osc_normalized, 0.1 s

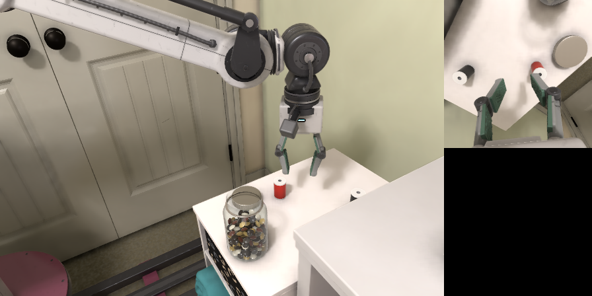R 824 -414 91, 0 0 -100, -75 66 0, 44. Camera 467 -852 509, 33 78 -54, 89 -45 -10

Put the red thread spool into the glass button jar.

[-0.020, 0.017, -0.032, 0.000, 0.000, 0.000, 0.31]
